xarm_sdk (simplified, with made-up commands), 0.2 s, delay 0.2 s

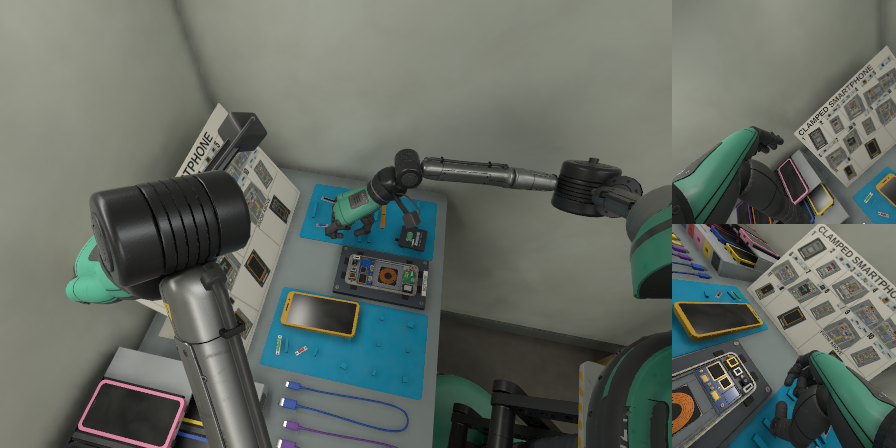R 512 -297 889, 6 4 -100, 85 53 7, 12, tips 17 28 106, 17 66 108, 6 43 74, -10 40 66, -21 39 60. L 603 39 1253, 0 0 -100, -100 0 0, 96, tips 15 12 123, 21 -106 124, 4 -106 125, -13 -107 122, -28 -104 102. Base. Camera 377 127 1617, 20 -51 -84, -94 -35 -1
right.set_servo_cartesian([512.4, -296.6, 889.5, 176.2, -0.1, 122.0])
right.set_gripper_position(104)
right.move_thumb(17.1, 28.0, 106.3)
right.move_index(17.3, 66.1, 108.0)
right.move_middle(5.8, 43.3, 73.8)
right.move_ring(-9.8, 40.2, 66.2)
right.move_little(-21.4, 39.1, 59.7)
left.set_servo_cartesian([603.0, 39.5, 1253.5, 179.8, 0.0, -90.0])
left.set_gripper_position(850)
left.move_thumb(15.1, 12.0, 123.1)
left.move_index(21.1, -105.7, 124.2)
left.move_middle(4.0, -106.2, 125.3)
left.move_ring(-12.5, -106.9, 121.5)
left.move_little(-28.1, -104.4, 102.2)
base.move(0.0, 0.0, 0.0)

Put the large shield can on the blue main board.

right.set_servo_cartesian([531.0, -335.3, 887.7, 178.1, 0.1, 147.5])
right.set_gripper_position(102)
right.move_thumb(16.9, 28.6, 106.5)
right.move_index(17.3, 65.6, 107.9)
right.move_middle(5.8, 43.3, 73.9)
right.move_ring(-9.9, 40.5, 65.6)
right.move_little(-21.0, 39.3, 59.0)
left.set_servo_cartesian([603.3, 39.7, 1253.2, 179.8, 0.0, -90.0])
base.move(-0.1, 0.0, 0.0)
